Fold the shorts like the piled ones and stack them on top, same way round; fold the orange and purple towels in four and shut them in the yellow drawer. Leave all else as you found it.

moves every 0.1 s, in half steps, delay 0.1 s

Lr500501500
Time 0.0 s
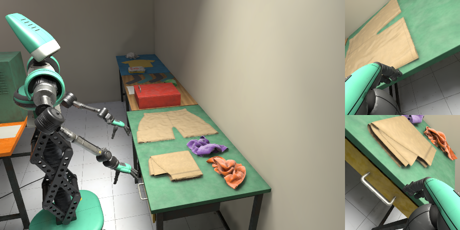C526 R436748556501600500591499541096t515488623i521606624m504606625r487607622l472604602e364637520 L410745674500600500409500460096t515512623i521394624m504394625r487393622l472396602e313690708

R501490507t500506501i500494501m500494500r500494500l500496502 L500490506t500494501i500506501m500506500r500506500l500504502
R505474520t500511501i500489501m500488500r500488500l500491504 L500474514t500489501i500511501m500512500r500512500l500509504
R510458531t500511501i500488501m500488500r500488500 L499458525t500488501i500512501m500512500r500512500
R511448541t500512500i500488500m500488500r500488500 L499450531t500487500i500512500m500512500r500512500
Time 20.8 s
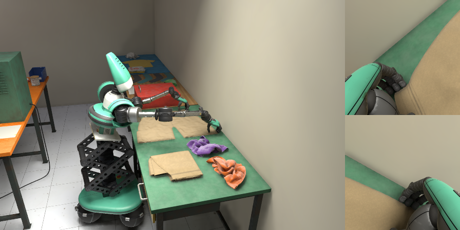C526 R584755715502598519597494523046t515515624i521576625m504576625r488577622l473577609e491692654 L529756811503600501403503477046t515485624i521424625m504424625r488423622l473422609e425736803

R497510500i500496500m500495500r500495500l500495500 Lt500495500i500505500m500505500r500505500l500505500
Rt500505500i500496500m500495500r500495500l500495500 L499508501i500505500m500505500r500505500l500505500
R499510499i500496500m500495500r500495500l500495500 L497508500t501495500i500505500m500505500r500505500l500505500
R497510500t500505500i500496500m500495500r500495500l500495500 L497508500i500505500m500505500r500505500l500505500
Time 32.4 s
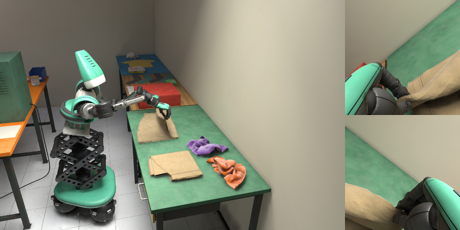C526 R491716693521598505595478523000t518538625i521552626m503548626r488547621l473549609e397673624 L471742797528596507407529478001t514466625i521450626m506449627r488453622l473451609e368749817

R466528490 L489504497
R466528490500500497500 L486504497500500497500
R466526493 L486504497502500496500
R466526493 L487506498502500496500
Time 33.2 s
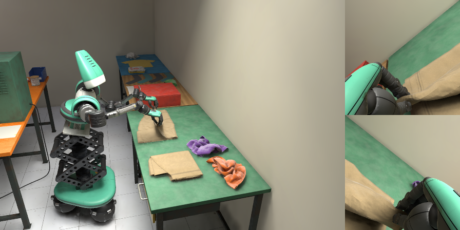C526 R477728689525597506594475523000t517538625i521552626m503548626r488547621l473549609e388683615 L466744796533594508409534478001t514466625i521450626m506449627r488453622l473451609e362752818

R466530493501500499500 L487506498502500496500
R468530492501500499500 L489506497
R471530492 L489508497500500497500
R471530492500500497500 L489510497502500496500
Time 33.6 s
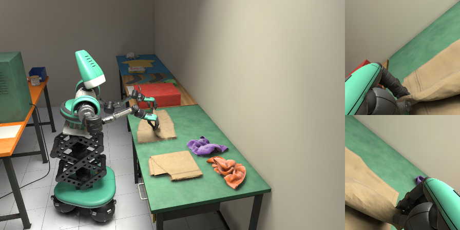C526 R470735688526596507594473522000t517538625i521552626m503548626r488547621l473549609e383690611 L464746795536593509410537478001t514466625i521450626m506449627r488453622l473451609e359754818

R469532493 L487510498502500496500
R469532493500500497500 L487510498
R472532493 L487510498500500497500
R472532493 L489512497500500497500
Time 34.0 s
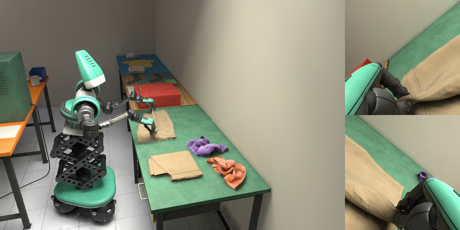C526 R464742686528596507593471522000t517538625i521552626m503548626r488547621l473549609e377697608 L461748795538592509411539478001t514465625i521450626m506449627r488453622l473451609e355756819

R470532495500500497500 L489510497500500497500
R471534492 L489512497502500496500
R472532493501500499500 L490512498
R479526495501500499500 L490510498
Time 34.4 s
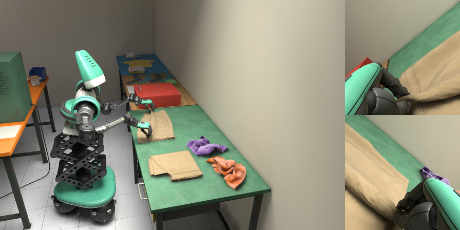C526 R458749685529595507593470522000t517538625i521552626m503548626r488547621l473549609e371703607 L459751794540591510412541478001t514465625i521450626m506449627r488453622l473451609e351758819

R486518497 L494506500
R493508498e494498497
R496502498
L497498500500500497500
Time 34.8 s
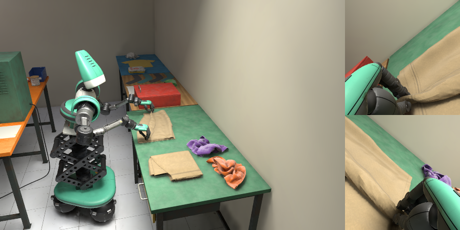C526 R456752685530595507593469522000t518538625i521552626m503548626r488547621l473549609e369704606 L459752794540591510412541478001t514465625i521450626m506449627r488453622l473451609e350758819

L497498500
L500500500500500500500
R500500500
hold
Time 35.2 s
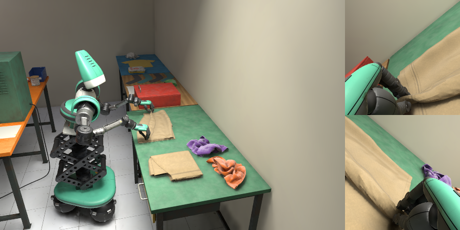C526 R456752685530595507593469522000t518538625i521552626m503548626r488547621l473549609e369704606 L459752794541591510412542478001t514465625i521450626m506449627r488453622l473451609e350758819

Rt502536481i498478490r500501500 Lt505462482r500499500
R496498498499500501500t501524489i499489495m501499497r499508502l498507501 L494498500498500504500t503475490i499510496m498504496r499492501l498493501
R493498498497500506500t498498498i500512501m501513500r499521502l497521502 L492498500498500507500t501501498i500489500m498490498r498476503l497482502
R492498497498500507500t497478500i500525500m500525500r499529501l499528501 L490496498498500510500t501518500i500473500m498474499r498468501l500470500
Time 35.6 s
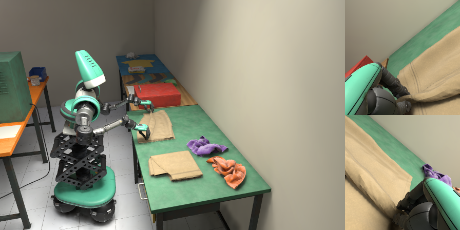C526 R455752685528596507593471522000t518539624i521555626m503552625r487555623l471557610e369704606 L458752794539592509411540478003t514464624i521447626m504445626r487444623l471444610e350758819

R492498497498500507500t497472501m501527500r500521499 L492498497498500510500t501523500i499474499m500475499r500477500l501476499
R490498498498500507500t498477500i500518498m501518499r501510499 L492498497498500510500t501522500i499480498r502491498
R492498500497500508500t500491499i500507498m501509499r501507499l502507498 L490498498498500510500t500509499i500492499r502496498l501494499
R492498500498500510500t500499500i500503499 L490496498498500510500t500502500
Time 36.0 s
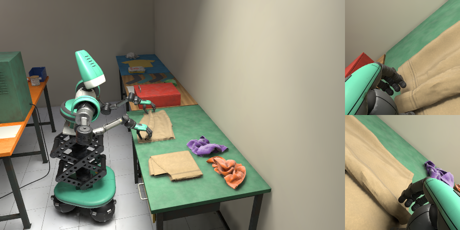C526 R453752684523597505595477522050t515513624i521579625m504578625r487576622l472579610e369704606 L456752793532594508408533478051t515487624i520421625m504421625r487423622l472420609e352757819

R492498497500500508500 L490496498497500508500
R492498497498500507500r500501500 L492498497497500508500t500499501
R490496498498500507500 L492498497498500510500t500499500
R492496500498500507500 L493498498497500511500
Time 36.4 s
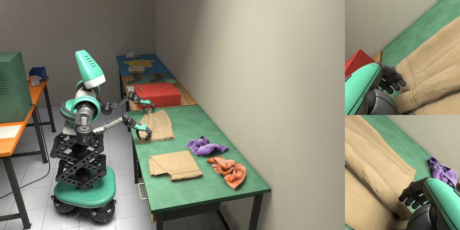C526 R451751683517598504596483523051t515514625i521580625m504579625r487580622l473582609e369704606 L453751793525597506406526477051t515486625i521420625m504421625r488420622l472418609e354756818

R493498498498500507500i500499500 L492498500497500511500
R493498498497498508500 L490498498498500510500
R492498497497500508500 L490496498498500510500
R492498497498500507500 L492496497498500510500
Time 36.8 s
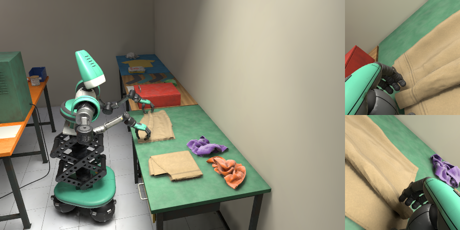C526 R449751683510599503597489523050t515514625i521579625m504579625r487580622l473582609e370703606 L451751792517599504404517477051t515486624i521420625m504421625r488420622l472418609e357756818

R490498498498500507500 L492498497498500510500
R492498497498500507500 L490498498497500508500
R493498498498500507500 L492498500497500508500
hold
